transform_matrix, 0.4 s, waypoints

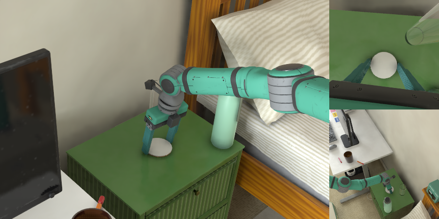R 802 -197 17, 17 -1 -99, -8 -100 0, 88. Camera -99 791 1139, 54 -60 -59, -70 -71 9
matrix: 0.982 -0.085 0.170 0.802 -0.084 -0.996 -0.014 -0.197 0.170 0.000 -0.985 0.017; gripper: 0.088

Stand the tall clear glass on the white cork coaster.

matrix: 0.982 -0.085 0.170 0.802 -0.084 -0.996 -0.014 -0.196 0.170 -0.001 -0.985 0.015; gripper: 0.116
